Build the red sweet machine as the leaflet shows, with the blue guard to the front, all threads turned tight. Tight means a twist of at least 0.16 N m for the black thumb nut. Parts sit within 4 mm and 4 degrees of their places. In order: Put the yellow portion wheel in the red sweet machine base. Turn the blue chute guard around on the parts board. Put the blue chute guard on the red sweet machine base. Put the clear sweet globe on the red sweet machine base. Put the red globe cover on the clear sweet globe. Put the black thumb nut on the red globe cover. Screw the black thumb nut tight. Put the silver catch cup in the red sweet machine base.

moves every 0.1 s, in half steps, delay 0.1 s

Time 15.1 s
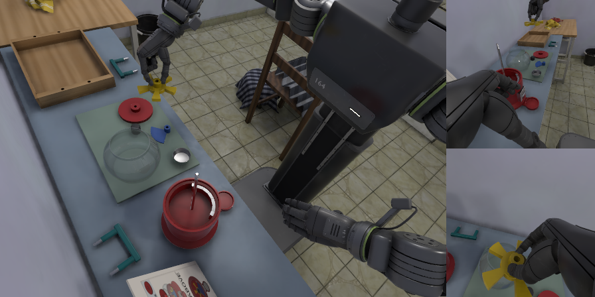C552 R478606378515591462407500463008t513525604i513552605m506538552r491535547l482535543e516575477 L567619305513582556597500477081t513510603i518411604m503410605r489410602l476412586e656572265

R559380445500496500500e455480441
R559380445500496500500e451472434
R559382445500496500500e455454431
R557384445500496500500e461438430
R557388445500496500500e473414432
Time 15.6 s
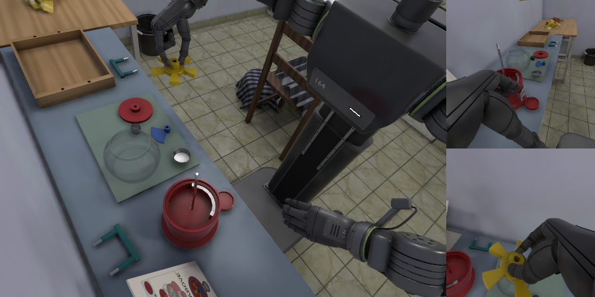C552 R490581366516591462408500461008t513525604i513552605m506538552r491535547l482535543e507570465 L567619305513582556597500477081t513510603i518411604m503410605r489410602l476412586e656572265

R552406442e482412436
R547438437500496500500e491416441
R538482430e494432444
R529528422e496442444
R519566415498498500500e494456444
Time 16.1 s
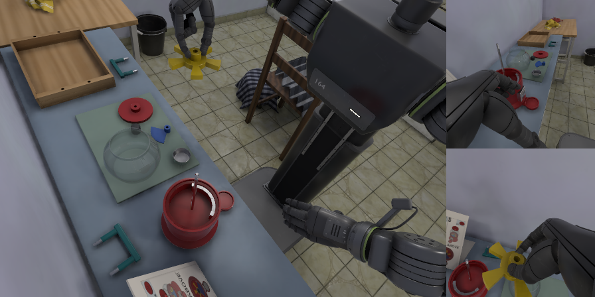C552 R500567352517591463409500459008t513525604i513552605m506538552r491535547l482535543e503553451 L567619305513582556597500477081t513510603i518411604m503410605r489410602l476412586e656573265

R515588412498496500500e488476433
R515600412e482496420
R514604410
R514606410498498500500
R516606410498496500500
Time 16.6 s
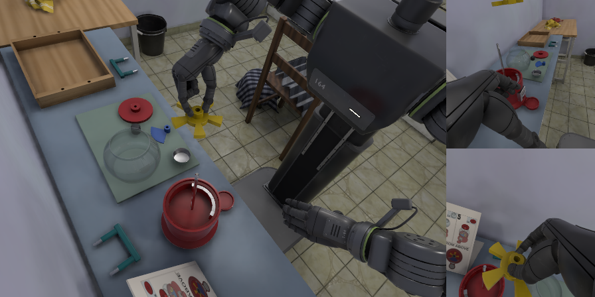C552 R503586333518592464410500457008t513525604i513552605m506538552r491535547l482535543e500548436 L567619305513582556597500477081t513510603i518411604m503410605r489410602l476412586e656573265

R514598422
R512584445
R509560470
R504534489
hold
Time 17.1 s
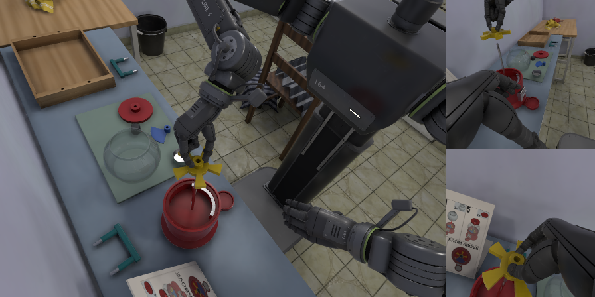C552 R505604320518591464410500456008t513525604i513552605m506538552r491535547l482535543e497555420 L567619304513582556597500477081t513510603i518411604m503410605r489410602l476412586e656573265

hold
hold
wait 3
R499500504
hold
hold
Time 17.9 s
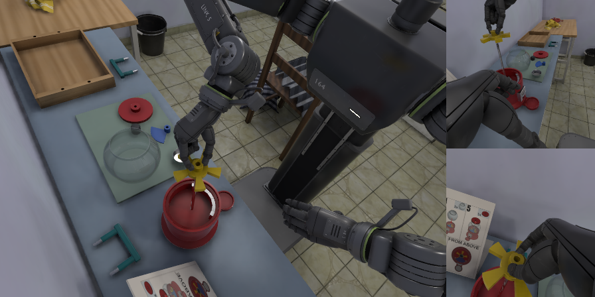C552 R505605319518591463410500456008t513525604i513552605m506538552r491535547l482535543e497557419 L567619305513582556597500477081t513510603i518411604m503410605r489410602l476412586e656573265

R501500504
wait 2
R503504504
R505510503498500502500
R507514503
R504514501496500503500
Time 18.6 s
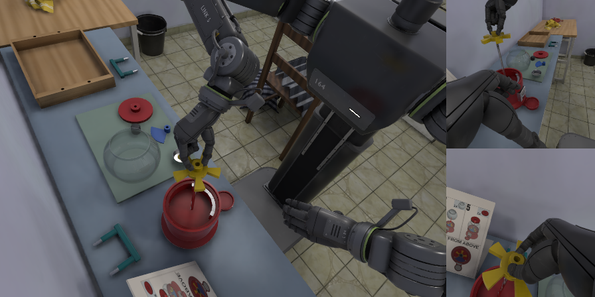C552 R505606320518591463410500456008t513525604i513552605m506538552r491535547l482535543e497557419 L567619305513582556597500477081t513510603i518411604m503410605r489410602l476412586e656573265

R504512501
R502512502
R503516504
R501520504
R501522504
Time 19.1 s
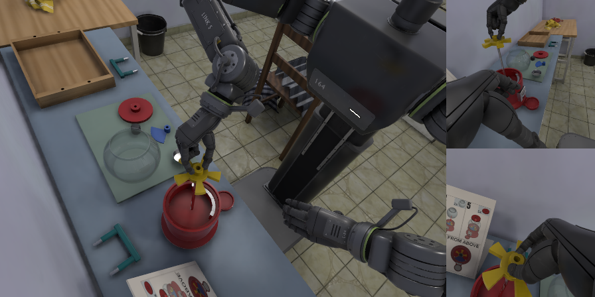C552 R505609320517591462410498456008t513525604i513552605m506538552r491535547l482535543e496560419 L567619305513582556597500477081t513510603i518411604m503410605r489410602l476412586e656573265

R500522502
R500520502
R502516502
Rt502513496i503485494r500501500
R501504504
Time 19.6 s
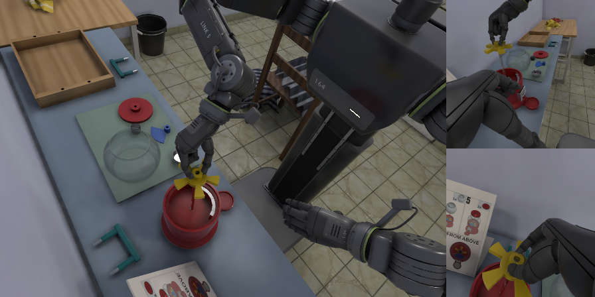C552 R505614319517591462410498456008t513525604i513552605m506538552r491535547l482535543e496562418 L567619305513582556597500477081t513510603i518411604m503410605r489410602l476412586e656573265

hold
R501500504
hold
hold
R502532502
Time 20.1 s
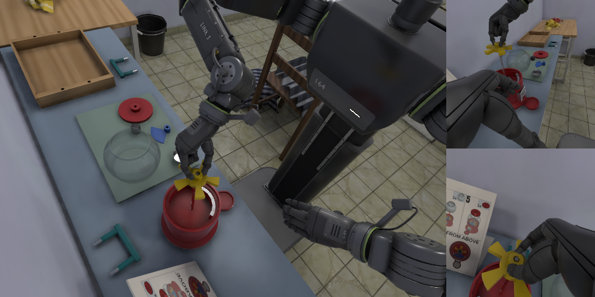C552 R505615320517591462410498456008t513524604i514552605m506538552r491536547l482535543e496563418 L567619305513582556597500477081t513510603i518411604m503410605r489410602l476412586e656573265

R502566502
R500592502e497550484
R500598502e499554482
R503600504e499556484 Le497502496
R503600504e501562486
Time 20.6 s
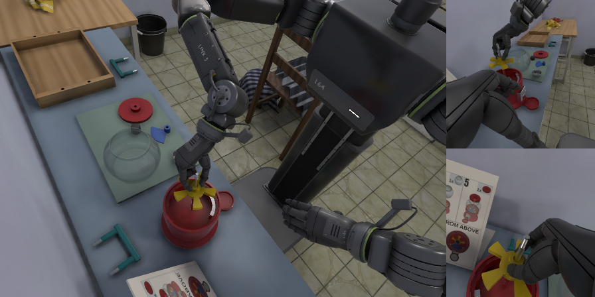C552 R505630319517591462410498456008t513524604i514552605m506538552r491536547l482535543e495570416 L567619305513582556597500477081t513510603i518411604m503410605r489410602l476412586e657573265

R503600504e503562485 Le494492499
R503596504e505558485
R502582502e506552489
R502564502e506544491
R502548502e505532493
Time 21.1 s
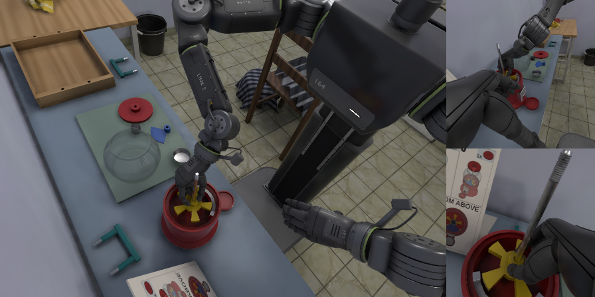C552 R505650319517591462410498456008t513524604i514552605m506538552r491536547l482535543e496582414 L567619305513582556597500477081t513510603i518411604m503410605r489410602l476412586e656572265

R503534504
hold
hold
R500502502
hold
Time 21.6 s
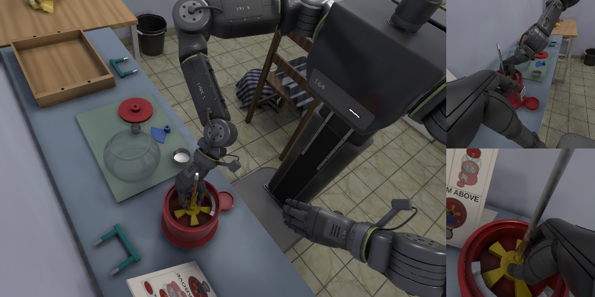C552 R505656320517591462410498456008t513525604i514552605m506538552r491536547l482535543e496587413 L567619305513582556597500477081t513510603i518411604m503410605r489410602l476412586e656572265

hold
hold
R502498502t501507498i500493498
Rt499500500i500499500
Rt500499500i500501500
Rt500498500i501501500
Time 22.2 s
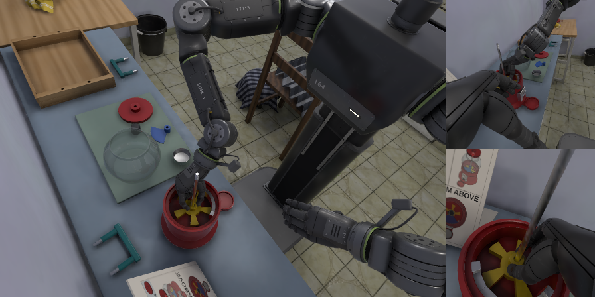C552 R505656319517591462410498456009t513524604i513553605m506538552r491536547l482535543e496587413 L567619305513582556597500477081t513510603i518411604m503410605r489410602l476412586e656572265

R500498502t500498500i500502500
Rt500497500i500502500
Rt500494500i500508500m500499504r500498502l500499502
Ri499507500m500498506r500497503l501498503
Rt500496500m500499507r500499505l500499504
Rm500500505r500500504
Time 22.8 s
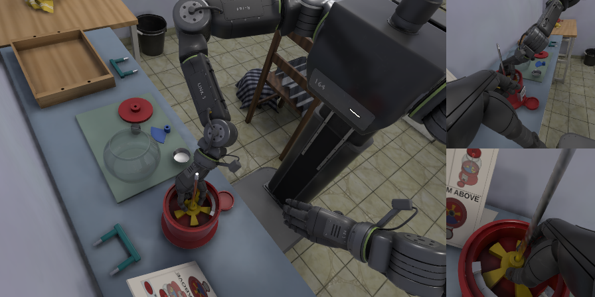C552 R505656319517591462410498456018t513518604i513561605m506537556r491534549l482534545e496587413 L567619305513582556597500477081t513510603i518411604m503410605r489410602l476412586e656572265

Ri500501500m500500504r500500503l500500501
Rr500499503l500500501
Rr500500502l500500501
Rr500500502
R499478506l501500501
R498444511l501500501
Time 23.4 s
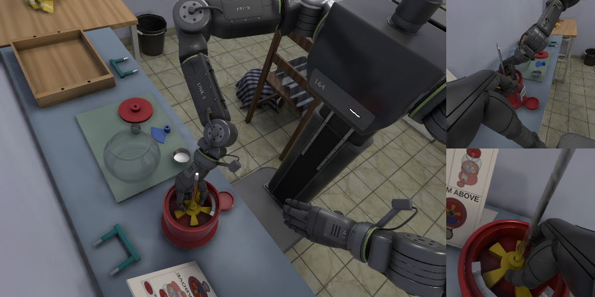C552 R505656319517591462410498456021t513516604i513563605m506536562r491534555l481534548e496587413 L567619305513582556597500477081t513510603i518411604m503410605r489410602l476412586e656572265

R490416526
R480406548l500500501e490438559
R473424574500504500500e494446578
R468460595500512500500e500468589
R467496612502522500500e506492599
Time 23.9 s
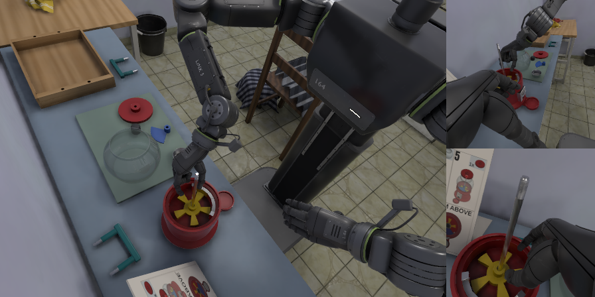C552 R502641326516591461410498456021t513516604i513563605m506536562r491533555l482533549e495578422 L567619304513582556597501477081t513510603i518411604m503410605r489410602l476412586e656572265

R466522618502530498500e512512599
R467536622502534498500e518520598
R469542623502534498500e523520595
R469542623502534500500e529520592
R469542623502536500500e532516590
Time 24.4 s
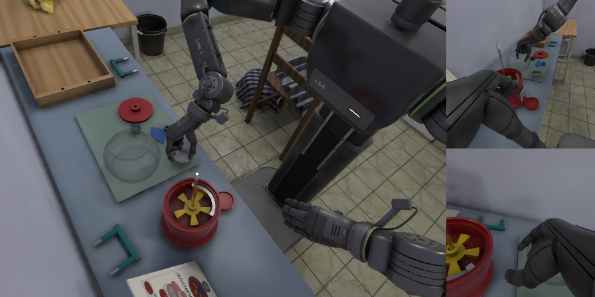C552 R495644350509591459403499475021t513516604i513563605m506536562r491533555l482533549e497579443 L567619305513582556597500477081t513510603i518411604m503410605r489410602l476412586e656572265

R469542621500536500500e536512587
R469542621500536498500
R469542621500534498500
R469542621502534498500
R469542619502534500500
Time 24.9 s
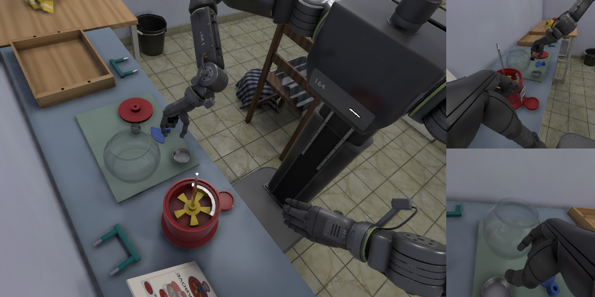C552 R488653376499591458400500501021t513516604i513563605m506536562r491533555l482533549e505582462 L567619305513582556597500477081t513510603i518411604m503410605r489410602l476412586e656572265

R470542617502534500500
R475546598502530500500
R484550568502520500500
R492544536
R497528515
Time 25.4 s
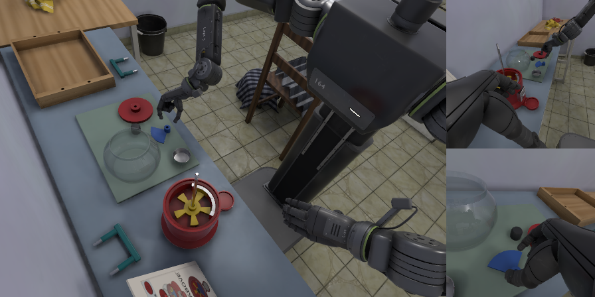C552 R481663398491591460403501523021t513516604i513563605m506536562r491533555l482533549e513583473 L567619305513582556597500477081t513510603i518411604m503410605r489410602l476412586e656572265

R501512506500502500500
R502502502
hold
hold
hold
hold
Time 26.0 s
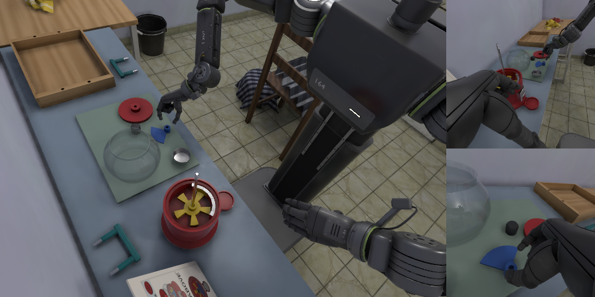C552 R481667400490591460403501525021t513516604i513563605m506536562r491533555l482533549e513584473 L567619305513582556597500477081t513510603i518411604m503410605r489410602l476412586e656572265

hold
R502498498
hold
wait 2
R500518502
R500538502
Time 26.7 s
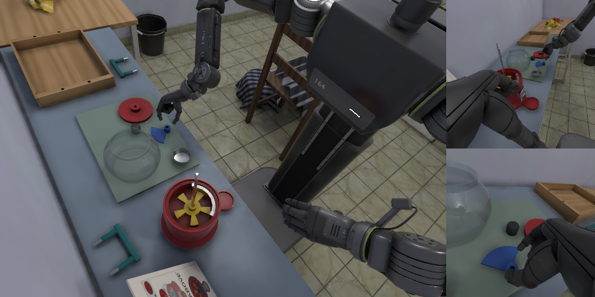C552 R481667399490591460403501525021t513516604i513563605m506536562r491533555l482533549e513584472 L567619305513582556597500477081t513510603i518411604m503410605r489410602l476412586e656572265

R498548502
R498544500
R498536500
R500528502
R502516502
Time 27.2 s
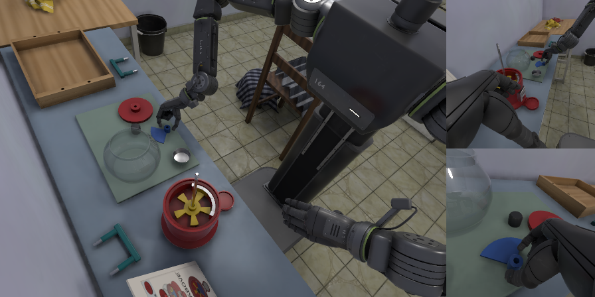C552 R480676399491591460403501525021t513516604i513563605m506536562r491533555l482533549e511587468 L567619305513582556597500477081t513510603i518411604m503410605r489410602l476412586e656572265

hold
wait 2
Rt500502500i500497500l500499501
Rt500504500i500495500
Ri500495500
Rt500504500i500495500
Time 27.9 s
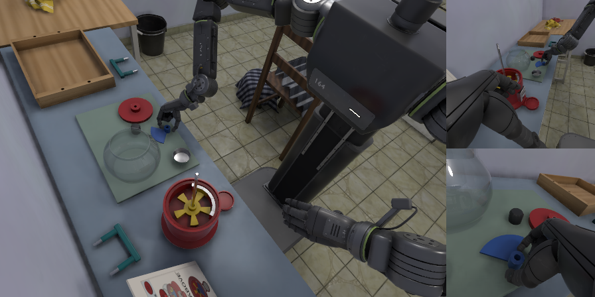C552 R480677399490591460403501525018t513518604i513561605m506536562r491533555l482533550e510588467 L567619305513582556597500477081t513510603i518411604m503410605r489410602l476412586e656572265

Rt500503500i500495500l501500500
Rt500503500i500495500
Rt500503500i500495500
Rt500504500i500494500
Rt500502500i500496499
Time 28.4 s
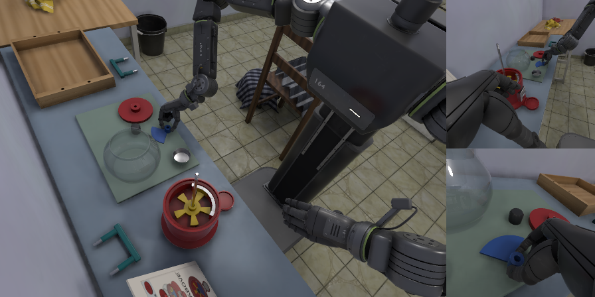C552 R480677399490591460403501525010t513522604i513554606m506536562r492533555l482533550e510588467 L567619305513582556597500477081t513510603i518411604m503410605r489410602l476412586e656572265

Rt500506498i501492497m500500499r500500499l500500499
Rt501511497i502488496m500500497r500500497l500500498
Rt501513496i502488495l501500498
R500498502500496500500t501514496i502488496m500500497l501500498
R498496500500472500500t501511497i502491497m500500497r500500498l501500498
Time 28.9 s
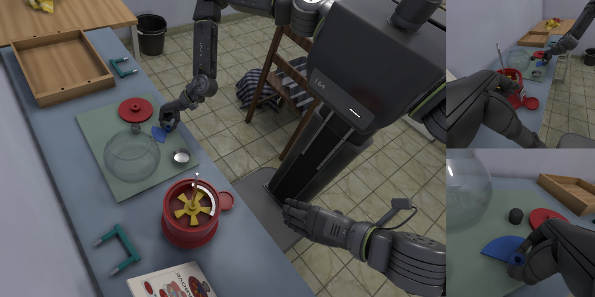C552 R480677399491591460403501525008t513523604i513551605m506536559r492533553l483533548e510588467 L567619305513582556597500477081t513510603i518411604m503410605r489410602l476412586e656572265

R496492501500446500500t500508498i501493498r500500498
R496492501500426502500i501492498m500500497r500500498l500500498
R496494503498418502500t501510498i501490497r500500498l500500498
R496496503498416500500t501512497i502488496m500500497r500500498
R496498503498414500500t501514496i502486495r500501498l500501498
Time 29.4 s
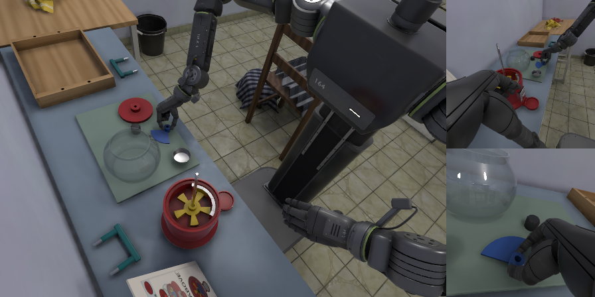C552 R480677399507591460402500482008t513523604i513552605m506536555r492533550l482533545e513585472 L567619305513582556597500477081t513510603i518411604m503410605r489410602l476412586e656572265

R498498500500414500500t502516495i503484494m500501498
R498498498500414500500t502517495i503483494
R498496498500416500500r500501499l500501499e474498468
R498496498498416500500
R498498498500416500500
